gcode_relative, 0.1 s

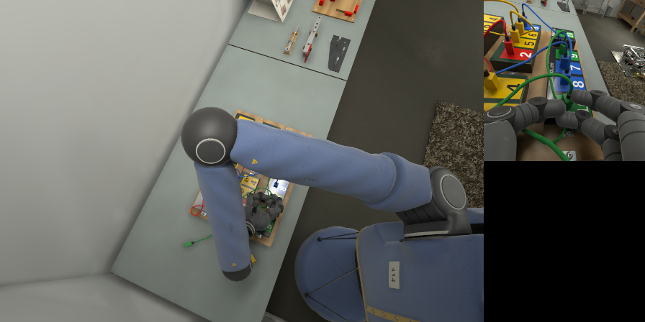R 449 -325 908, -47 -66 -59, -86 49 14, 0, tips 0 -10 158, 15 17 164, -15 -1 157. Base. Camera 507 -107 2005, 4 -32 -95, -100 3 -5

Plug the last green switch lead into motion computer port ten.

G91 G1 X-0.1 Y0.0 Z-0.9
